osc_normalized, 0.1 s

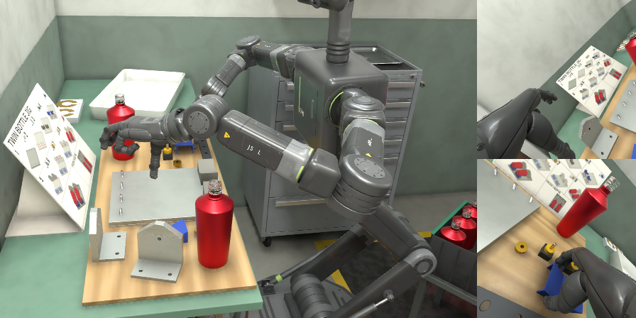R 411 -281 35, 0 1 -100, 100 -5 0, 52, tips 15 9 124, 24 76 125, 7 76 125, -10 41 58, -21 41 53. L 573 280 287, 36 -22 -91, -78 46 -42, 96, tips 16 12 123, 24 -105 124, 6 -106 125, -10 -40 66, -21 -39 60. Base. Camera 545 1196 762, -19 -87 -46, -98 19 5

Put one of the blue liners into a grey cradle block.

[-0.004, 0.050, 0.061, 0.000, 0.000, 0.000, 0.22, 0.000, 0.000, 0.000, 0.000, 0.000, 0.000, 0.000, 0.000, 0.000, -0.006, 0.005, -0.009, -0.002, 0.005, -0.011, 0.000, 0.000, 0.000, 0.000, 0.000, 0.000, -1.00, 0.000, 0.000, 0.000, 0.000, 0.000, 0.000, 0.000, 0.000, 0.000, 0.000, 0.000, 0.000, 0.000, 0.000, 0.000, 0.000, 0.000, 0.000]
